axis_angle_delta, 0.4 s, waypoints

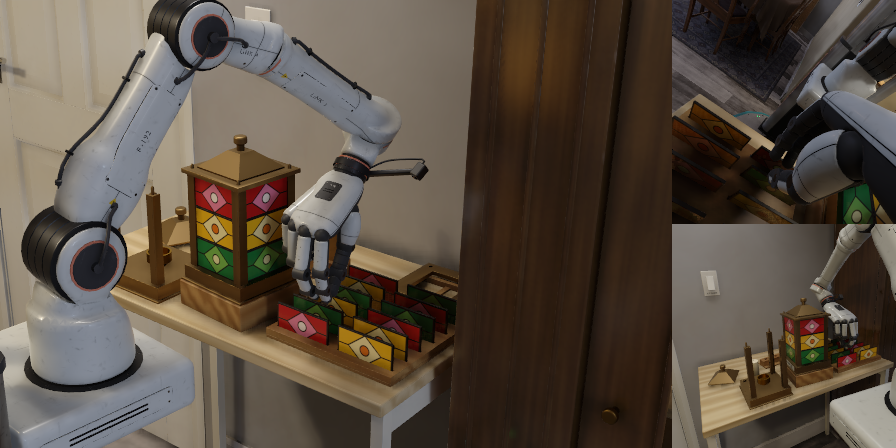R 474 -98 100, -7 -1 -100, -99 -11 7, 10, tips 21 51 177, 33 82 178, 9 82 177, -14 57 94, -30 56 85. Base. Camera -649 -1172 850, 68 63 -38, 69 -73 1

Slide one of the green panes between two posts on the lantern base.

position: 0.7 -0.2 -1.0; rotation: 0.08 -0.32 -0.94 1.3; gripper: 1.0; thumb: 0.0 0.0 0.0; index: 0.0 0.0 0.0; middle: 0.0 0.0 0.0; ring: 0.0 0.0 0.0; little: 0.0 0.0 0.0
base: 0.0 0.0 0.0
